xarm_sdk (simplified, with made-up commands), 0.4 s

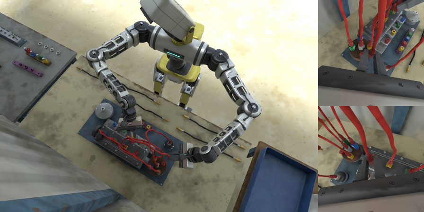R 586 -7 219, 62 37 -69, 50 -86 -1, 14. L 576 202 214, 28 -67 -68, -92 -39 0, 14. Base. Camera 716 200 1176, -35 -16 -92, -43 90 1
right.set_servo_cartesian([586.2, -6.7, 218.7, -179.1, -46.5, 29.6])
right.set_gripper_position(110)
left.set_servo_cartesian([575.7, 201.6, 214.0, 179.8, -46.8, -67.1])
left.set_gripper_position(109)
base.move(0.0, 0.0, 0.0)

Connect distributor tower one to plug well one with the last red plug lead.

right.set_servo_cartesian([619.2, 16.7, 174.4, -180.0, -48.9, 26.1])
right.set_gripper_position(0)
left.set_servo_cartesian([604.0, 191.1, 164.4, 180.0, -48.9, -64.3])
left.set_gripper_position(1)
